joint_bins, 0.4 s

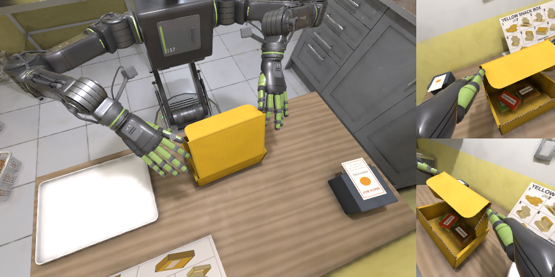R joints 103 57 -85 98 102 -56 24, 531 -169 962, -3 37 -93, 91 40 13, 22, tips 54 105 73, 33 131 108, 4 154 102, -18 144 97, -40 124 85. L joints 104 50 -80 112 77 -71 73, 502 118 975, 5 -37 -93, -100 0 -6, 21, tips 56 -106 71, 31 -130 109, 5 -153 102, -17 -142 101, -40 -124 84. Torso joints 247. Base. Camera 791 -144 1447, -43 17 -89, 35 94 1

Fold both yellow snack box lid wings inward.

116 117 144 77 166 89 1 67 129 127 128 125 134 124 128 128 128 128 128 128 128 128 128 161 57 117 70 133 71 127 69 127 129 130 126 123 124 128 128 128 128 128 128 128 128 128 128 128 128 128
